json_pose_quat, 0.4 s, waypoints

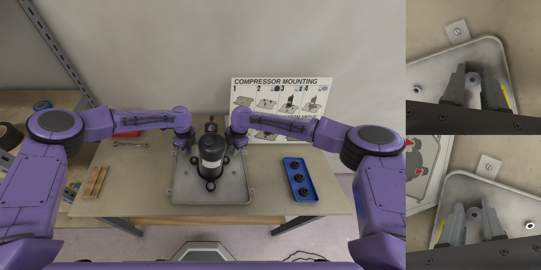R 541 -134 20, -2 3 -100, -86 -50 0, 26. L 540 73 21, -2 -3 -100, 87 -50 0, 26. Base. Head 0 52. Camera 126 0 664, 62 0 -79, 0 -100 0
{"right": {"position": [0.541, -0.134, 0.020], "rotation": [0.008, -0.867, 0.498, 0.018], "gripper": 0.026}, "left": {"position": [0.540, 0.073, 0.021], "rotation": [0.009, 0.865, 0.501, -0.017], "gripper": 0.026}, "base": [0.000, 0.000, 0.000], "head": [-0.001, 0.908]}

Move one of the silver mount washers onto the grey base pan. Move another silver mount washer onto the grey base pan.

{"right": {"position": [0.541, -0.135, 0.014], "rotation": [0.010, -0.867, 0.498, 0.016], "gripper": 0.023}, "left": {"position": [0.539, 0.072, 0.013], "rotation": [0.010, 0.865, 0.502, -0.016], "gripper": 0.023}, "head": [0.002, 0.905]}
